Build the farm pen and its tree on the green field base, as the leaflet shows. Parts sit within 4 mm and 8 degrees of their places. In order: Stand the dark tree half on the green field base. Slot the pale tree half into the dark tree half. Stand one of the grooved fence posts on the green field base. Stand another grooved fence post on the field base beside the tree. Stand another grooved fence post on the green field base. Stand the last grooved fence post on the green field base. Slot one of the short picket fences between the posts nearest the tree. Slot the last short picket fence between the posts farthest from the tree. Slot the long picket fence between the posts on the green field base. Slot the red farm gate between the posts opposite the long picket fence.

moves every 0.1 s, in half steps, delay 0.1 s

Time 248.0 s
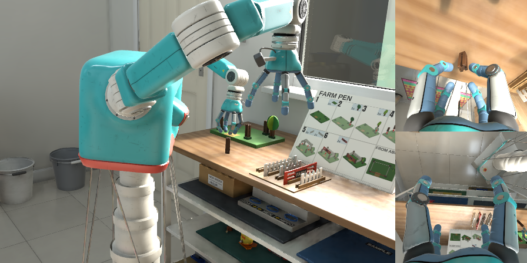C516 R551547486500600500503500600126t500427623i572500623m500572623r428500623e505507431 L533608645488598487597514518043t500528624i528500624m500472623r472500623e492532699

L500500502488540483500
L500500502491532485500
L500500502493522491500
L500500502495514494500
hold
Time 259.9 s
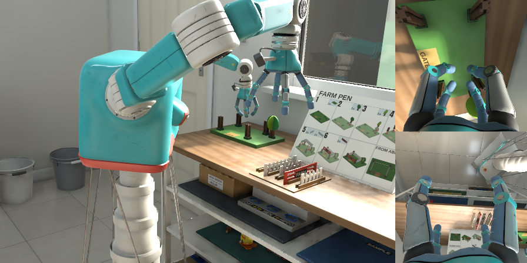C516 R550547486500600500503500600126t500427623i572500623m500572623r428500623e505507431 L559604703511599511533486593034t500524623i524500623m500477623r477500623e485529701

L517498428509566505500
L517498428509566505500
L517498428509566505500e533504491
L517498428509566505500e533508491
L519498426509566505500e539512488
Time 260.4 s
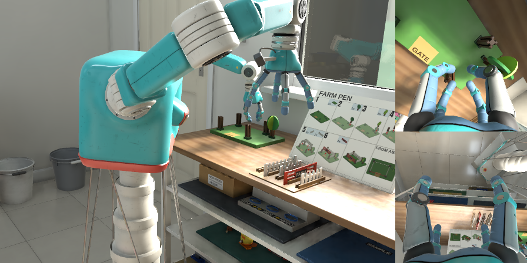C516 R550547486500600500503500600126t500427623i572500623m500572623r428500623e505507431 L564604683512599512582483555034t500524623i524500623m500477623r477500623e493532699

L515500428509564505500
L517498428511566505500
L517498428511566505500
L517498428511566505500
L517498428511566505500
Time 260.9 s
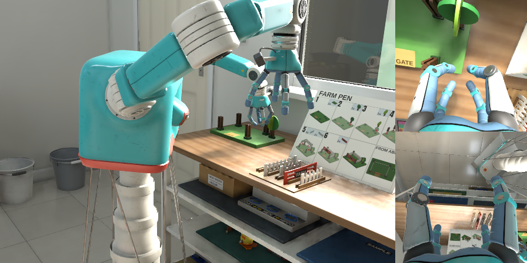C516 R550546486500600500503500600126t500427623i572500623m500572623r428500623e505507431 L569604666514598512599486501034t500524623i524500623m500477623r477500623e502535696

L517498428511564507500
L517498428511564507500
L517498428511566507500
L515500428511566507500
L515500430513566505500
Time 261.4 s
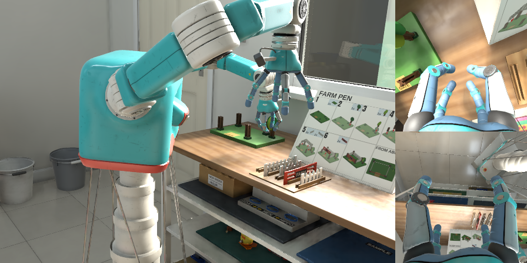C516 R551547486500600500503500600126t500427623i572500623m500572623r428500623e505507431 L575605644515598513578496437034t500524623i524500623m500477623r477500623e518540686

L517498428513566505500e548500455
L517498426513566507500e548500453
L517498428511564507500
L515500430513564509500
L519492428513566507500
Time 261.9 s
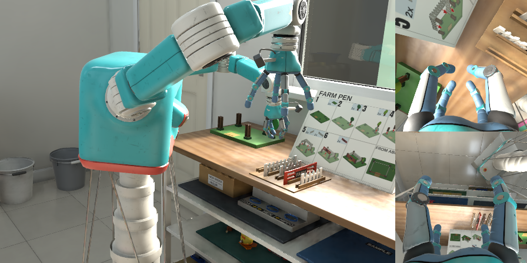C516 R551547486500600500503500600126t500427623i572500623m500572623r428500623e505508431 L580605624517598514527509404034t500524623i524500623m500477623r477500623e531541673

L515498428513566507500
L515500428513566507500
L517500428513566507500
L517498428513564507500
L517496428513566507500
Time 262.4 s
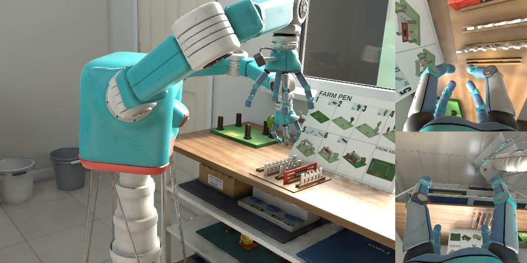C516 R551547486500600500503500600126t500427623i572500623m500572623r428500623e505508431 L585606607518597515471520406034t500524623i524500623m500477623r477500623e539542660

L515498428515566509500
L515500428515564509500
L517500428515566509500
L517498428513566507500
L517498428513564507500
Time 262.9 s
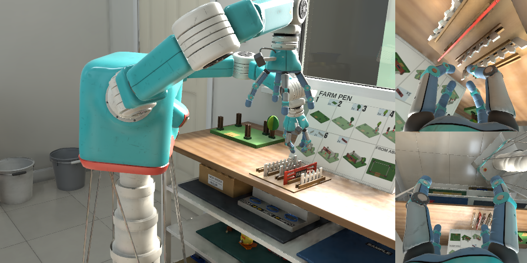C516 R551547486500600500503500600126t500427623i572500623m500572623r428500623e505508431 L591606585520597516418525449034t500524623i524500623m500477623r477500623e546542637

L517498430515564509500
L514498436515560507500
L513502443513554507500
L514512456509542505500
L513524471506530503500
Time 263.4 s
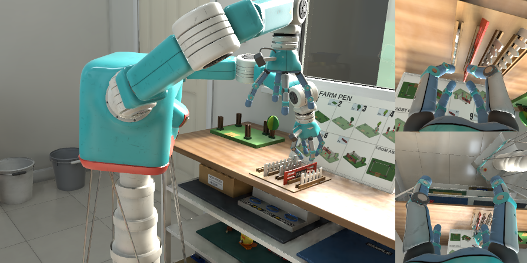C516 R551547486500600500503500600126t500427623i572500623m500572623r428500623e505508431 L596607568521596517402521502034t500524623i524500623m500477623r477500623e547544618

L509524487504518502500
L504518498
L502510502
hold
hold
